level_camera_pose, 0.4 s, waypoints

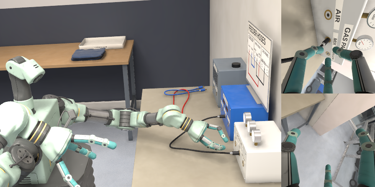R -155 530 871, 78 62 4, 23 -23 -95, 142, tips 0 -82 147, 71 41 147, -71 41 147. L 285 781 1379, 84 47 -28, 55 -69 47, 28, tips 0 22 147, 19 -11 147, -19 -12 147. Base. Camera 880, -2 36 93, 100 6 0
R461632468578562504523477405142t500500500i500500500m500500500 L571695595584547472555431547028t500500500i500500500m500500500 B500500500

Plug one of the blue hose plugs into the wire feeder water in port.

L548689625581556487557426536028
